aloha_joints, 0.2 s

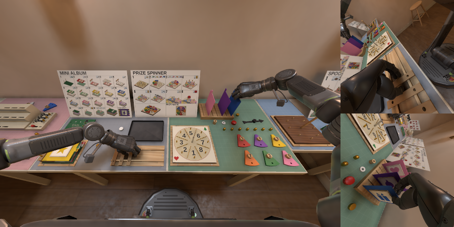R joints 85 52 -94 46 140 -64 -121, 616 -407 151, 50 3 -86, -1 100 3, 8, tips 15 35 125, 23 58 125, 7 59 125, -10 40 66, -21 39 59. L joints 66 68 -95 115 102 -44 -58, 317 206 20, 0 0 -100, 1 100 0, 27, tips 14 -26 124, 24 -67 126, 6 -68 125, -10 -40 66, -21 -39 59. Torso joints 314. Base. Head 0 47. Camera 84 0 603, 66 0 -75, 0 -100 0
[1.145, 1.182, -1.650, 2.005, 1.773, -0.762, -1.021, 0.28, 0.014, -0.026, 0.124, 0.024, -0.067, 0.126, 0.006, -0.068, 0.125, -0.010, -0.040, 0.066, -0.021, -0.039, 0.059, 1.490, 0.902, -1.637, 0.806, 2.451, -1.121, -2.111, 0.09, 0.015, 0.035, 0.125, 0.023, 0.058, 0.125, 0.007, 0.059, 0.125, -0.010, 0.040, 0.066, -0.021, 0.039, 0.059, 0.314, 0.000, 0.000, 0.000, 0.002, 0.820]

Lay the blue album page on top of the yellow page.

[1.146, 1.183, -1.649, 2.006, 1.773, -0.763, -1.020, 0.28, 0.015, -0.026, 0.124, 0.024, -0.068, 0.126, 0.006, -0.068, 0.125, -0.010, -0.041, 0.066, -0.021, -0.039, 0.059, 1.483, 0.902, -1.623, 0.801, 2.442, -1.126, -2.111, 0.09, 0.015, 0.035, 0.125, 0.023, 0.058, 0.125, 0.007, 0.059, 0.125, -0.010, 0.040, 0.066, -0.021, 0.039, 0.059, 0.314, 0.000, 0.000, 0.000, 0.001, 0.819]
